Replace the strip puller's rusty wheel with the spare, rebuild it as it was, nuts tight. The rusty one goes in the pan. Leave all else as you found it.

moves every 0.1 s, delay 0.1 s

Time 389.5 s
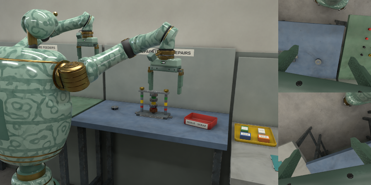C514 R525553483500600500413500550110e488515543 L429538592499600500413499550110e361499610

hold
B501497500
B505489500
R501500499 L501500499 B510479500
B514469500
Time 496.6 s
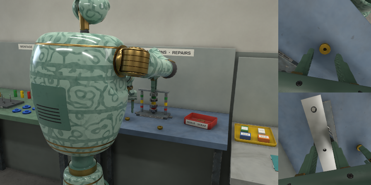C514 R523586617500600500465500406032e535539545 L483614594500600500401500487046e415542612

R500504499
hold
hold
R500501500500500500524
R500499500
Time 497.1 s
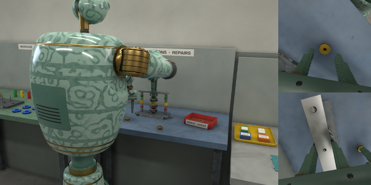C514 R523587617500600500465500406032e535541545 L483614594500600500401501487046e415542612

R499498499
R499495499
R500492499
R500488499500499500500
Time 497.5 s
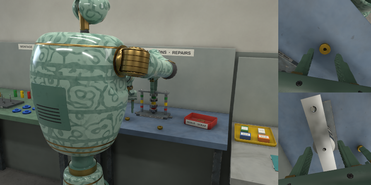C514 R523586617500600500465500406056e535540545 L483614594500600500401500487046e415542612

R500479496500495500500
R501472491500489500500
R502478482500477500500
R502492472500465500500
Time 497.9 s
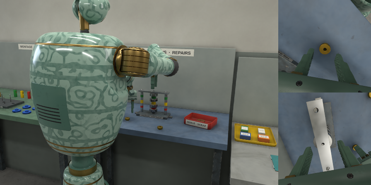C514 R523578615500600500473500404056e538536544 L483614594500600500401500487046e415542612

R503509465499456500500e523524476
R504521460499450500490
R504529459499448500500
R504532459499448500500e516534465
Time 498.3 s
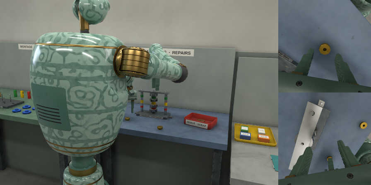C514 R525580601500600501536500407046e548545534 L483614594500600500401500487046e415542612

R504534459499448500500e513533463
R503534458499448500500e511531461
R503534458499449500500e508530460
R503533460500449500500
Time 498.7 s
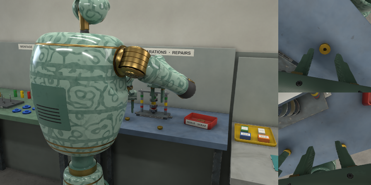C514 R527594583501600500592500461046e554560518 L483614594501600500401501487046e415542612

R503532462500451500500
R503529464499455500500
R502522472499465500500e492522470
R502515482499476500500e492515480
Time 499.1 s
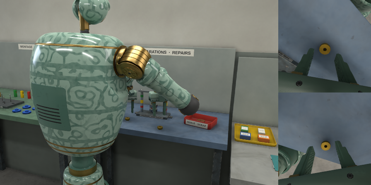C514 R528608566500600501595500533046e553573500 L483614594501600500401501487046e415542612

R501507492499488500500
R500502498
hold
hold
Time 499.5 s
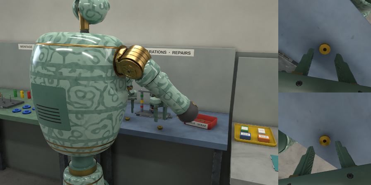C514 R529612561500600500585500553046e551577495 L483614594500600500401501487046e415542612

hold
hold
R500509499 L499509500
R500519499 L499519501e500516496
R500523499 L500523501
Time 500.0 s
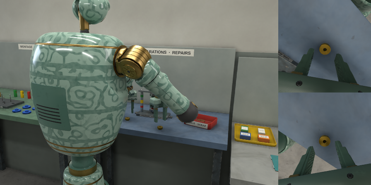C514 R529614561500600500585500553046e550578494 L483616594500600500401500487046e415543612

R501522500 L500521500500500500500
R500514500 L500514500
R500507499 L500507499
L500502500
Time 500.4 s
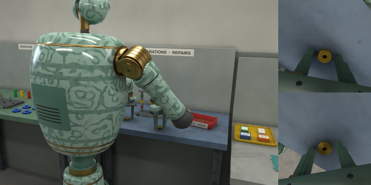C514 R529623561500600500585500553046e545584492 L483625594500600500401500487046e415549610

hold
hold
R499499500500500500473 L499500499500500500473
hold
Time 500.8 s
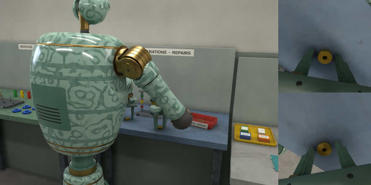C514 R529624561500600500585500552046e545584492 L483625594500600500401500487046e415550610

hold
L500499500
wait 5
L500500500
hold
hold
R500498500e497502499 L500498500
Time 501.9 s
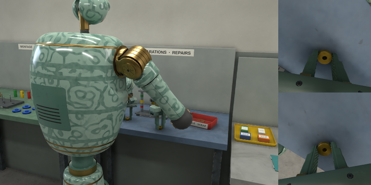C514 R529624561500600500585500553028e545584492 L483625594500600500401500487028e415550610

R500494500 L500494501
R500482502 L503484503
R501470506 L506473506
R503461516e523471523 L510463509
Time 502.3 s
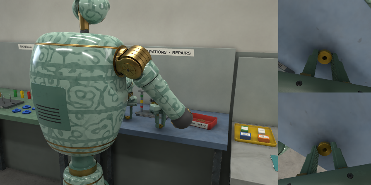C514 R529622561500600500585500552028e546582493 L483624595500600500401500487028e415548611

R505457525500500500500e524463532 L514457512
R507457532e520460536 L516454514
R508460536e512462537 L516453514
R508462538e503467537 L516454514
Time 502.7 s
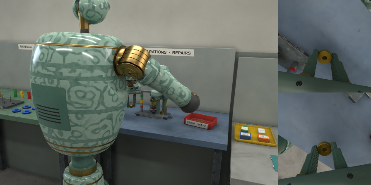C514 R531602572501600500585500553028e555567506 L489604600500600500401500487028e419537612

R508463540 L516454515
R509466541e492470535 L517458520
R510470543501500500500e489469535 L519464525
R512476545 L519478530
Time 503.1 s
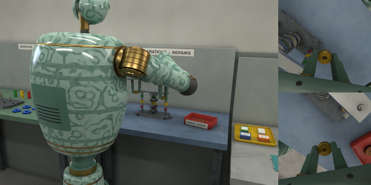C514 R535586589500600499585500553028e554553523 L497585608500600500401500487028e425525611

R514483543 L517492532
R511491534 L513501527
R507497522 L507506518
R504499510 L503505508
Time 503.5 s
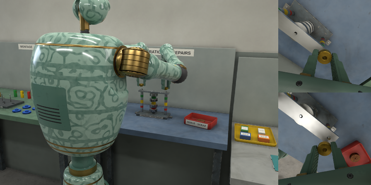C514 R540579607500600499585501553028e545543538 L504579621500600499401499487028e434523606

hold
hold
hold
L499499500
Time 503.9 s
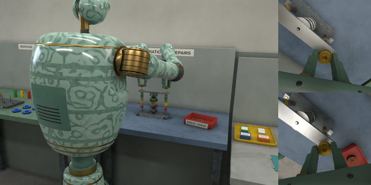C514 R542578610500600500585500553028e542542540 L505581623500600500401500487028e435524605

hold
hold
hold
R499506499 L500504500
R499511499 L500509499500501500500
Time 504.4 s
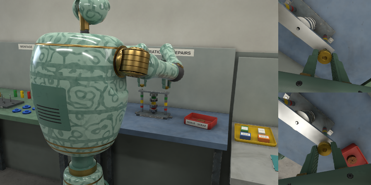C514 R542578610500600500585500553028e542543540 L505581623500600500401500487028e435524605

R499510499 L500509499
R500506499 L500506499
L499503499
hold
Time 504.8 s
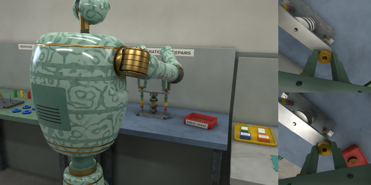C514 R542582610500600500585500553028e542545539 L505584623500600500401500488028e435526605

hold
R499503499500523500500 L500501500500523500500
R499503499500547500500 L500501500500546500500
R499503499500555500500 L501501500501554500500
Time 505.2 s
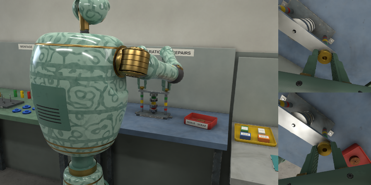C514 R542582610500600500587500549028e542544539 L505584623500600500400500493028e435527605

R499503499500555501500 L501501500501555500500
R498503499499555501500 L501501500500555500500
R498503499499555500500 L501501499500555500500
R498503499499555500500 L501501499501555499500
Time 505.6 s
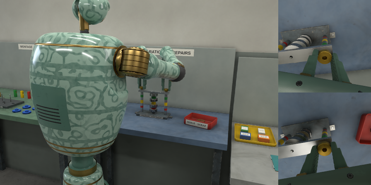C514 R541582610500600501592500460028e544542538 L505584623500600500433500574028e436531604

R498503499500555501500 L501501499501555499500
R498503499500555501500 L501501499501556500500
R498503499499555501500 L501501499501556500500
R498502500499555501500 L501501499501555500500
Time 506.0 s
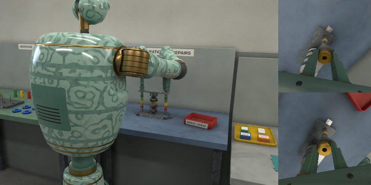C514 R541582610500600501542500409028e546539538 L505584623500600500500500600028e436534604

R498502500500556501500 L500500499501555500500
R499501499500555501500 L500500499501555500500
R499501499499555501500 L500500499501556500500
R499501499500555501500 L500499499501555499500
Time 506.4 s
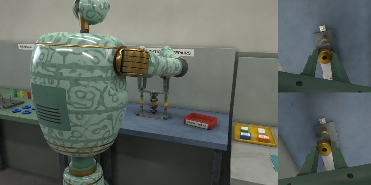C514 R541582610500600500451501413028e547536538 L505584623500600500581500559028e436537603

R499500499500555500500 L500499499501555499500
R499500499499555500500 L500499499501555500500
R499499499500555501500 L500498500501555499500
R499499499500554501500 L500498500500554499500
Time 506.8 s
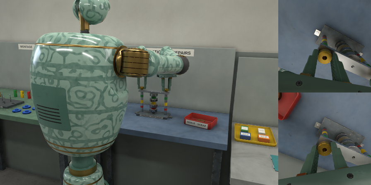C514 R542582610501600500402501479028e548533538 L505584623499600500598501479028e437540602

R499498499499554501500 L500497500501554500500
R499498499500555501500 L500497500501554499500e500501500
R499498498500551500500 L499497500501551499500
R499498498500531500500 L500497500501532499500
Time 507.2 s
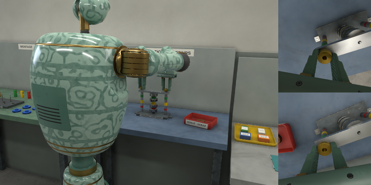C514 R542582610500600500418500558028e549529537 L505584623500600500551500414028e437541601

R499497499500511501500
hold
L500497500500500500500
R499497499500499500500
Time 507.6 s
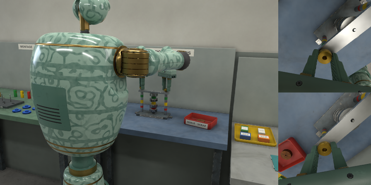C514 R542582610500600500438500579028e549528537 L505584623500600500524500403028e437542601

hold
R499498499500496500517 L500497500500495499517
R499498499500476500500 L500497500500476499500
R499499499500456500500 L500498500500456500500
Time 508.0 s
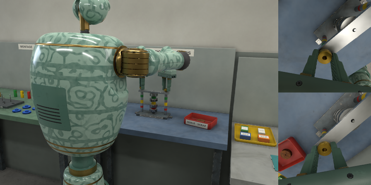C514 R542582610500600500437500578028e549528537 L505584623500600500524500403028e437542601

R500501499500447500500 L499501499499447500500
R500501499500445500500 L500501500499445500500
R499500499500446500500 L500500500500446500500
R499500499500446500500 L499499499500446500500
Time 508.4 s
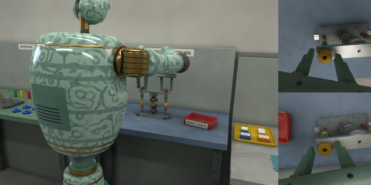C514 R542582610500600500401500513045e548532537 L505584623500600500585500447045e437540602

R500500500500446500500 L499499499499445500500
R500501500500446500500 L500500500499445500500
R500501500501445500500 L500500500499446500500
R499500499501445500500 L500500499499446500500
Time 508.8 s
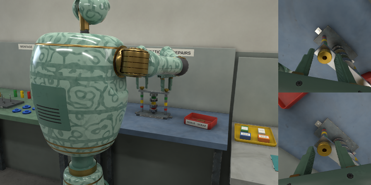C514 R542583610500600500423500436045e547535538 L505584623500600500596500527045e436538603

R499500499500446499500 L500500499499446500500
R499500500500446500500 L500499499499445500500
R500500500500446500500 L499499499500445500500
R500499500501446500500 L499499499500446500500
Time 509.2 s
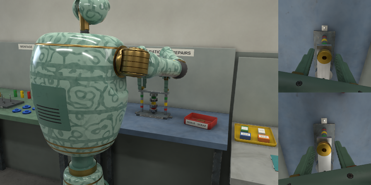C514 R541583610500600500496500400045e546539538 L505584623500600500544500590045e436535604

R499499499501446500500 L500499500499446500500
R500499500500445500500 L500499500499446500500
R500500500500445499500 L499500499499446500500
R499500500501446500500 L499499499499446500500
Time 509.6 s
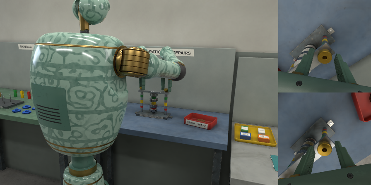C514 R541583610500600500564500423045e544541539 L505584623500600500473500596045e435533604

R499499500501446500500 L500499499499446499500e499489502
R500499499500446500500 L500499499500445500500
R500500499500446500500 L499499500500446500500
R500500500500453500460 L500500499499454500460
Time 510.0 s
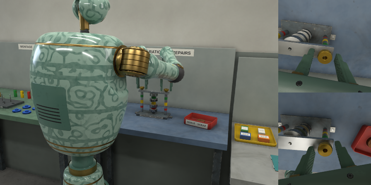C514 R541583610500600500600500506045e542544539 L505584623500600500406500535045e435528605

R500500500500491500460 L500499500500492500460
R500500499500533500463 L500499499500533500460
R499500499500552499500 L500500499500551500500
R499500499500555500500 L500500499501554499500
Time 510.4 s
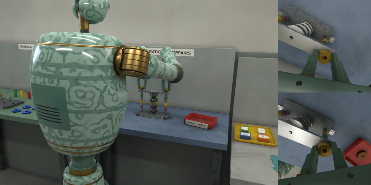C514 R541583610500600500598500521028e542544539 L505584623500600500402500522028e435528605

R499500499500555500500 L500500499501555499500
R499500499500555500500 L500500499501555500500
R499500499500554500500 L500500499501555500500
R499500499499554500500 L500500499501555500500
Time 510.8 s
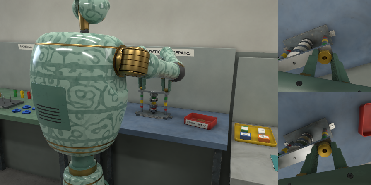C514 R542583610500600501581500441028e544542538 L505584623500600500451500587028e435532605

R498500499500555500500 L500500499501554500500
R498500499500555500500 L500500499501554500500
R498500499499554501500 L500500499501555500500
R498500499500554501500 L500500500501555500500
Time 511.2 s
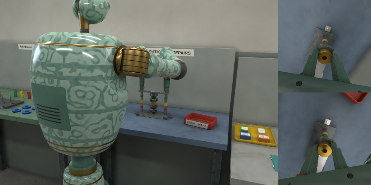C514 R542583610500600500511500401028e546539538 L505584623500600499531501595028e436535604

R498500499500555500500 L500500500501554499500
R498500499499555501500 L500500500501555499500
R498500499500555501500 L500500500502555499500
R498500499500554500500 L500500500502554499500
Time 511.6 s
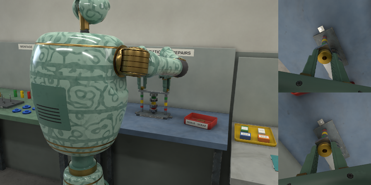C514 R542583610500600500433500425028e547536538 L505584623499600499592501540028e437537602

R498500499500554501500 L500500500501554499500
R498500499500554501500 L500500500501554499500
R498500499499554501500 L500500500501555499500
R498500499499554501500 L500500500500555499500
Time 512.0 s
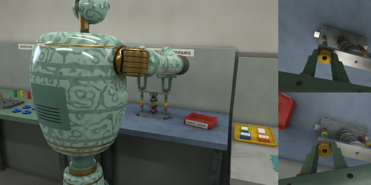C514 R542583610501600501400501499028e548533537 L505584623500600500591500460028e437540601

R499500499500555501500 L500500500500554500500
R499500499500551501500 L500500500501550499500
R499500499500531501500 L500500500501531499500
R499500499500511501500 L500500500500511500500
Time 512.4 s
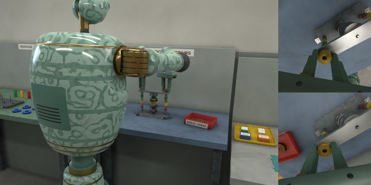C514 R541583610500600500431500572028e548530537 L505584623500600500534500406028e438542600

hold
hold
R499500499500476500517 L500500500500476500517
R499500499500453500500 L500500500500453500500
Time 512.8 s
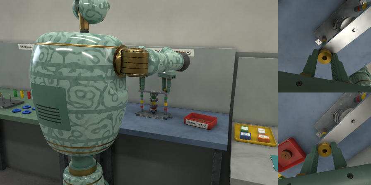C514 R541583610500600500438500579028e548529537 L505584623500600500524500403028e438542600

R499500499500445501500 L500500500500445500500e497493505
R500499500500445501500 L500500500499445500500
R501499500500445500500 L500500500499445500500
R500499500500445500500 L500498499500445500500
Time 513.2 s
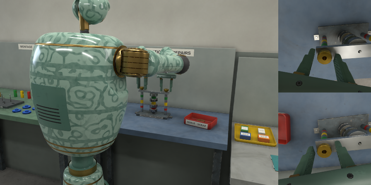C514 R541583609500600500401500514045e548533537 L505585623500600500584500446045e437540602

R499500499500446500500 L499499499500445500500
R499500500501446500500 L499499500499446500500
R500500500501446500500 L500499499499446499500
R500499500500446499500 L500500499499446500500
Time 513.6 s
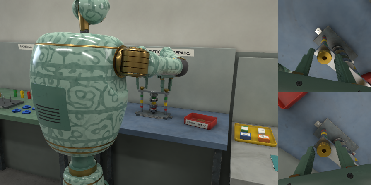C514 R541583610499600500417499444045e547537538 L505585623500600500599500517045e436538603

R499499500500445499500 L499500499499446500500
R500500500501445500500 L499499499499446500500
R500500499500446500500 L500499500500445500500
R500500499500446500500 L500499500499445500500
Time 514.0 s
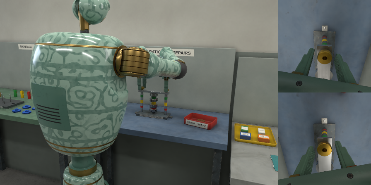C514 R541583610500600500497500400045e546540538 L505585623500600500545500589045e435535604

R500499500501446500500 L499499499499446500500
R499499500501446500500 L499499499499446500500
R499499500500446500500 L500500499499446500500
R500499500500446499500 L500499500499446500500
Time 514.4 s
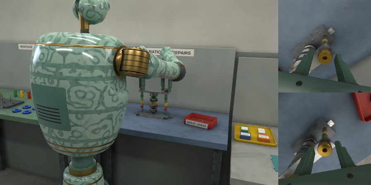C514 R541583610500600500572501430045e544542538 L505584623500600500464500593045e435533604

R500500500501445500500 L500499499499445500500
R500500499500445500500 L499500499500445500500
R500499499500446500500 L499499499500446500500
R499499500500453500460 L500499500499454500460
